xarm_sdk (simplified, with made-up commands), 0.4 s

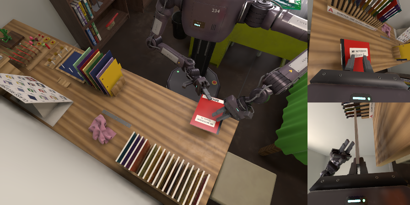R 438 153 80, 73 66 15, 11 9 -99, 7. L 555 210 141, 45 -58 -68, -25 -81 53, 24. Base. Camera 929 99 950, -37 -23 -90, -40 92 -8
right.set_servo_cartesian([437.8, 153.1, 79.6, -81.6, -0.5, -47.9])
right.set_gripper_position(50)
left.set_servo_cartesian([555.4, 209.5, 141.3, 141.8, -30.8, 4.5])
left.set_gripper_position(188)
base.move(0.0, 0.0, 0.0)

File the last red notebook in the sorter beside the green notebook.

right.set_servo_cartesian([444.9, 61.2, 123.4, -69.7, -2.3, -43.4])
right.set_gripper_position(0)
left.set_servo_cartesian([565.8, 164.4, 226.7, 134.6, -26.6, -1.0])
base.move(0.0, 0.1, 0.0)
